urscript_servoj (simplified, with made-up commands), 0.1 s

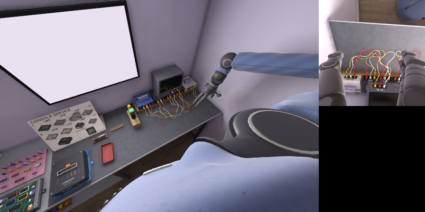R joints 71 97 -88 121 -69 -10 23, 460 -656 253, 10 -1 -100, 1 100 -1, 152, tips 0 -92 177, 15 90 178, -15 91 178. Torso joints 937. Base. Head -29 52. Camera 118 -47 926, 54 -29 -79, -48 -88 -1
servoj([1.2325, 1.6853, -1.5314, 2.1048, -1.2108, -0.1741, 0.4002])
rq_move(0)
set_thumb([0.000, -0.092, 0.177])
set_index([0.015, 0.090, 0.178])
set_middle([-0.015, 0.091, 0.178])
set_torso([0.937])
set_base([0.000, 0.000, 0.0000])
set_head([-0.4992, 0.9013])

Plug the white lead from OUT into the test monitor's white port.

servoj([1.2759, 1.7053, -1.5736, 2.1056, -1.2108, -0.1609, 0.3813])
set_index([0.015, 0.090, 0.179])
set_middle([-0.015, 0.090, 0.178])
set_torso([0.938])
set_base([0.000, 0.000, -0.0004])
set_head([-0.5015, 0.8999])
